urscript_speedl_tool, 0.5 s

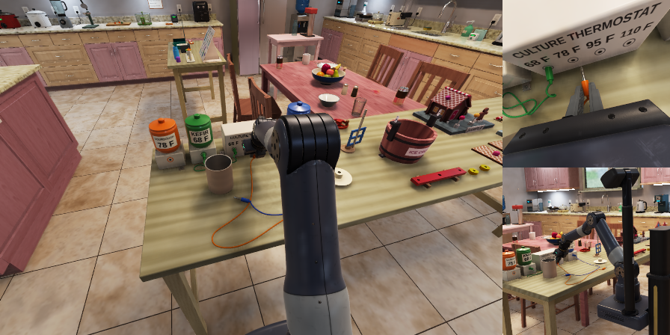R 12 531 724, -15 82 55, 96 -1 28, 13. Base. Head -14 40. Camera 588, 0 64 77, 100 0 0

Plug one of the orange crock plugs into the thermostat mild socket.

speedl(in_tool([0.035, -0.021, 0.026, 0.00, -0.01, 0.00]), a=5)
rq_move(234)
set_base([0.000, 0.000, 0.000])
set_head([0.00, 0.00])
